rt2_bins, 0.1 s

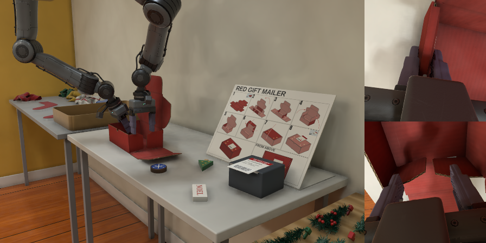R 338 -108 88, -1 0 -100, 100 -4 -1, 72. L 370 99 45, 43 -5 -90, -4 -100 3, 21. Base. Camera -269 -1239 392, 57 80 -21, 82 -58 0

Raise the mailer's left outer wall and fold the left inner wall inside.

0 128 128 128 128 128 128 59 128 128 128 128 128 127 222 128 128 128
